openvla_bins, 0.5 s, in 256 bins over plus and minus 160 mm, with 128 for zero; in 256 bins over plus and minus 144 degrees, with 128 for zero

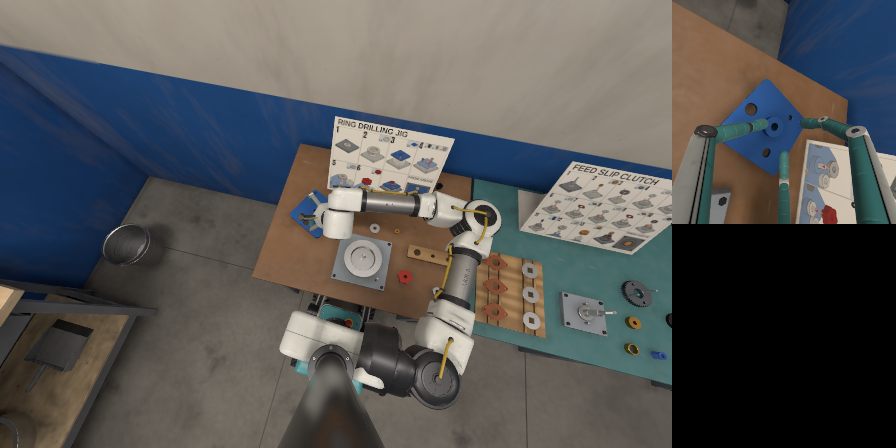R -74 -58 940, -27 -20 94, 50 -86 -4, 56, tips 0 -34 200, 30 17 200, -30 18 199. Base. Camera 954, 0 -36 -93

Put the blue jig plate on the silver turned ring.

123 129 152 112 136 125 83 128 128 128 128 128 128 128 128 128 128 128 128
